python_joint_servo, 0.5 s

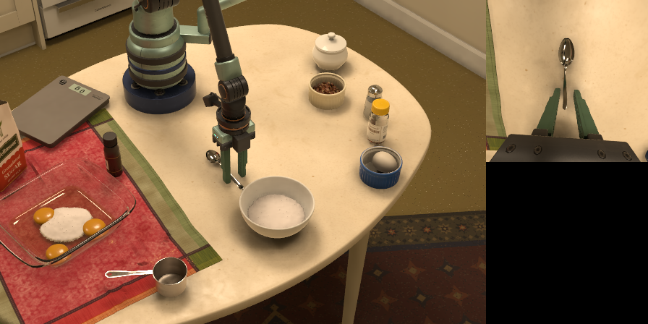R joints -38 32 120 29 -1, 281 221 14, -1 -1 -100, -62 78 0, 26. Camera 1506 404 1190, -73 -10 -68, -13 99 -1
arm.servo_j([-0.666, 0.554, 2.097, 0.499, -0.009])
arm.gripper.move(0.026)

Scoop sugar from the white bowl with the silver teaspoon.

arm.servo_j([-0.666, 0.529, 2.146, 0.476, -0.009])
